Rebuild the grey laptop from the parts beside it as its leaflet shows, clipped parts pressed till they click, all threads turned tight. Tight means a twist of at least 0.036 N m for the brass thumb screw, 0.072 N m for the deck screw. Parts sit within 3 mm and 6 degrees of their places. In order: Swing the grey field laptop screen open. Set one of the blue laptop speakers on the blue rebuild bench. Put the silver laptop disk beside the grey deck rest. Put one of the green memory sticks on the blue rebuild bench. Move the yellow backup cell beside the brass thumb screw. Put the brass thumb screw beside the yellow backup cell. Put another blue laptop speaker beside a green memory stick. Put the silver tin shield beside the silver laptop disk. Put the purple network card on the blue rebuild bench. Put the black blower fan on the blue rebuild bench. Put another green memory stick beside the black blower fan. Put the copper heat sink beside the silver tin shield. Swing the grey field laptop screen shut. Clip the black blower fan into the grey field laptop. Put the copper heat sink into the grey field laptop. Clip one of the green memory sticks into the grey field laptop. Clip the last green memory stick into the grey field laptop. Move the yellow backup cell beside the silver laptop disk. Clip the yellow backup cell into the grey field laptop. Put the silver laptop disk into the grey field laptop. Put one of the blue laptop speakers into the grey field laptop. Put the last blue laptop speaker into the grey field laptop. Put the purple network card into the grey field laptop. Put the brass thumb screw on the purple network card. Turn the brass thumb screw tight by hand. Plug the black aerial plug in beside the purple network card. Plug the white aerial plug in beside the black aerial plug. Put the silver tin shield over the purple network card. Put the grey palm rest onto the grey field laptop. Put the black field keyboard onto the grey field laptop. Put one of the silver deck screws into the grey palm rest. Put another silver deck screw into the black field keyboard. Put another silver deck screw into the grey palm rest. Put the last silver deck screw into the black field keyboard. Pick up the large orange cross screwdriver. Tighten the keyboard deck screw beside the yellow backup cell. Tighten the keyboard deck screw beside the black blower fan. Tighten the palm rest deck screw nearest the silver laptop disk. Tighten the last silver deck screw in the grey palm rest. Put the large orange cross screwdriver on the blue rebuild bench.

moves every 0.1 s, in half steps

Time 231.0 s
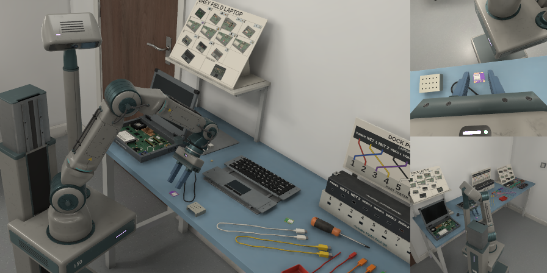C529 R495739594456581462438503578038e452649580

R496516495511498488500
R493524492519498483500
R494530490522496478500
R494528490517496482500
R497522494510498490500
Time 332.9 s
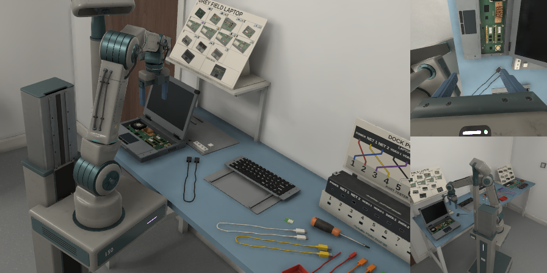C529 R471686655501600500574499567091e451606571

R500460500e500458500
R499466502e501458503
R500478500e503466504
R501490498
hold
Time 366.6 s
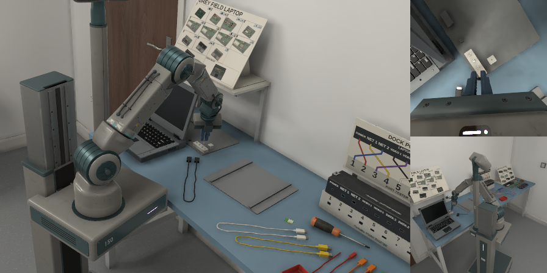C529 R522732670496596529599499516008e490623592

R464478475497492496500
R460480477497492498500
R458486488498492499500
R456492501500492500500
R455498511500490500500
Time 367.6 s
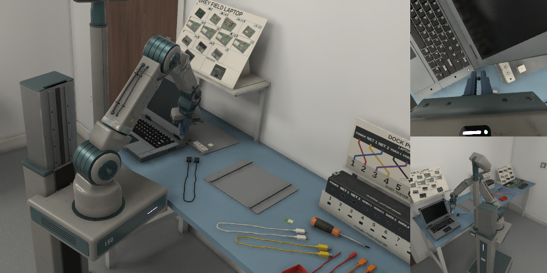C529 R499729671493596527595498532008e480616592

R452502519500490500500
R452502521500490500500
R452504521500490500500
R452502521502490501500
R452502521502490501500
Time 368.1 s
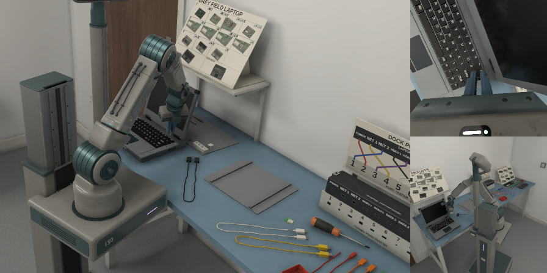C529 R486729677490596526591498541008e476616596

R452502519502490501500
R452502521500490500500
R452502519499490502500
R452504521501490503500
R452504519502490501500
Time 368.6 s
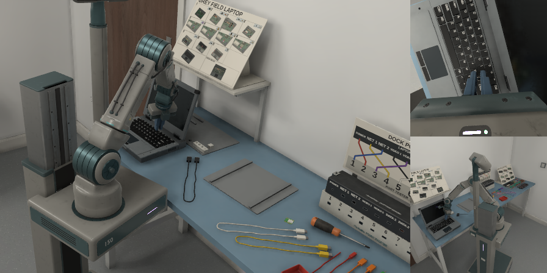C529 R473730682486596526587499549008e473618600

R452502521500490500500
R452502521500490500500
R452502519500490500500
R452502519500490500500
R452502519500490500500
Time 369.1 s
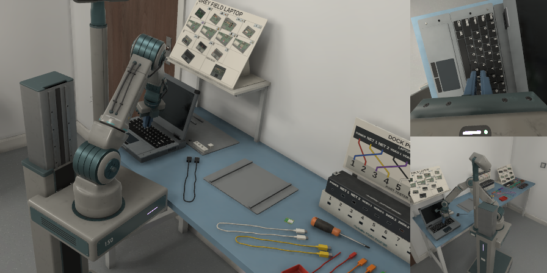C529 R461731688484596524582499557008e468619605

R452504519500488500500
R452504519499488502500
R452502521501490503500
R452502521502490501500e490512517
R451502518500490500500e487512518
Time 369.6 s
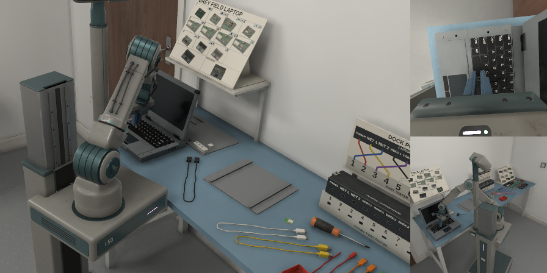C529 R448732693481596522576500565008e464622610

R452502521500490500500e484512521
R452502521500490500500e482514520
R452504521502490501500
R452504519502490501500
R452502519502490501500
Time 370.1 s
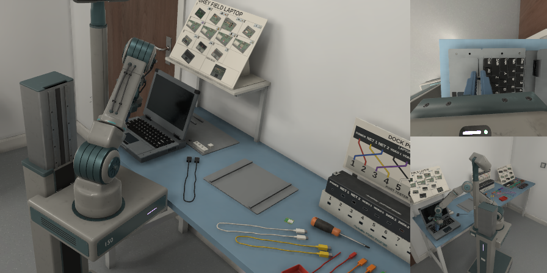C529 R435733699479595521570500572008e460626616

R451502518499490502500
R453502517499490502500e491520520
R458502518502492501500e499520518
R472504514502494501500e499516513
R482502508e497510510
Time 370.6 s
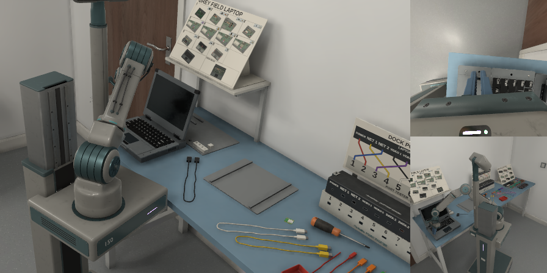C529 R424734704476595519564500577008e457631620

R489502503500498500500
hold
hold
hold
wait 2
R501502503
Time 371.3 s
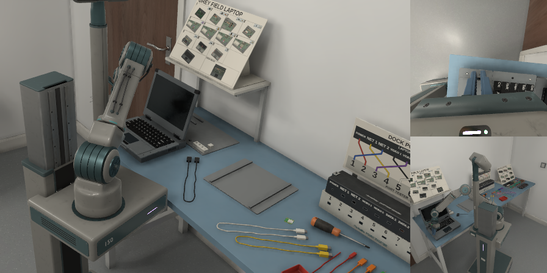C529 R423734704476595519563500578008e457631621

R500506504e506510506
R499508506e507512508
R500508504
R501510503
R500510500
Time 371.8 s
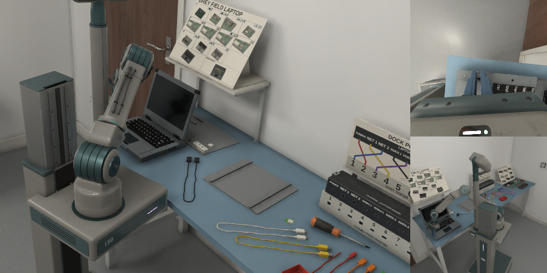C529 R423736706476595519563500578008e458634623

R500510500
R500510500
R500512500
R500510500
R501506498
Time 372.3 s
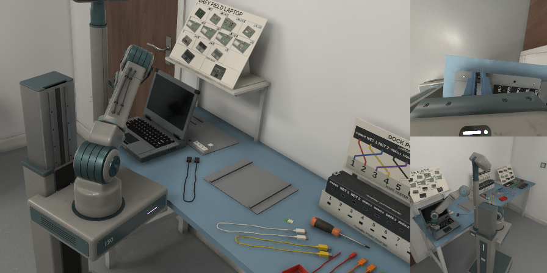C529 R422739706476595519563500578008e457635624

hold
hold
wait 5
R502500501500500500510
R502500501500500500506
hold
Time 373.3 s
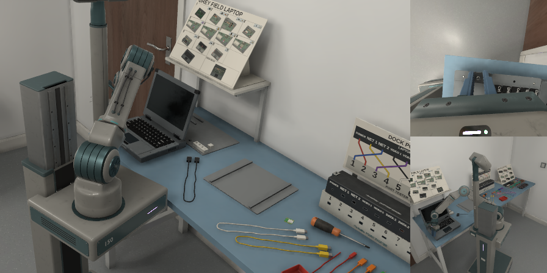C529 R423739706476595519563500578014e458635624

hold
R498498499
R500492500
R501486498
R505478496
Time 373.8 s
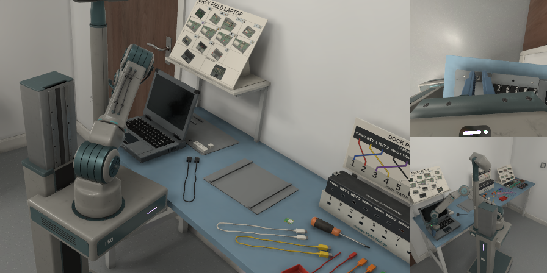C529 R423737705476595519563500578014e458634623

R511474492501502498506
R524478490501506498500
R534486485503508499500
R543492481502508501500
R545496477502508501500
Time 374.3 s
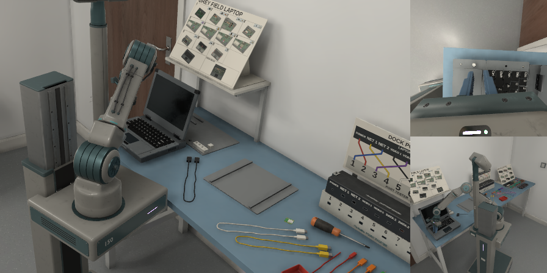C529 R431733702478595522567499574020e460629618

R544498479503508499500
R545498477503510499500
R547496478503510499500
R547496478503508499500
R547498478503508499500
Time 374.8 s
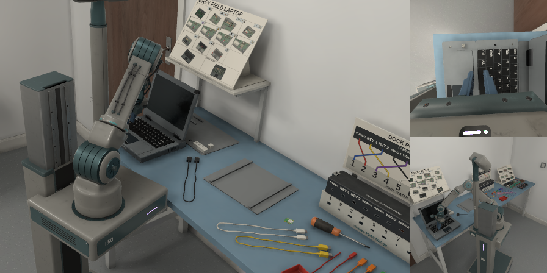C529 R443732696480594526573497568020e465624612

R545498477502508501500
R547498478502510501500
R546498480504510500500
R544498479504508500500
R547498478502508501500
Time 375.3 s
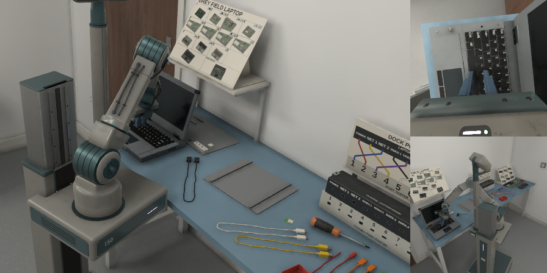C529 R455732690482593531579495562020e471621605

R548498479502508501500e525494475
R547498478503510499500e526492474
R545496477503510499500e524492474
R545496477503508502500e521492475
R547498478503508502500e521494475
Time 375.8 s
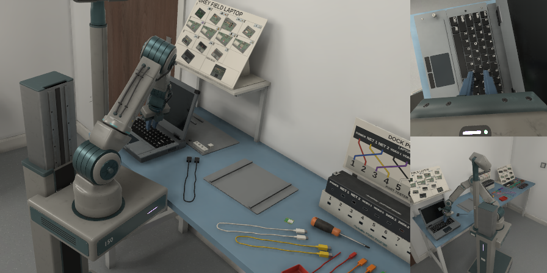C529 R468731684484592535583494555020e477619599

R548498479504510500500e521496475
R547498478503510499500
R547498478502508501500
R545498477503508502500
R545498477503508502500
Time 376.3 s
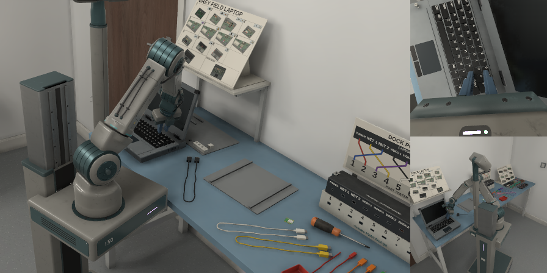C529 R480731678486591539588493548020e483618592

R547496478504508500500
R547496478504508500500
R547498478503510502500
R547498478503510502500
R546498480503510502500
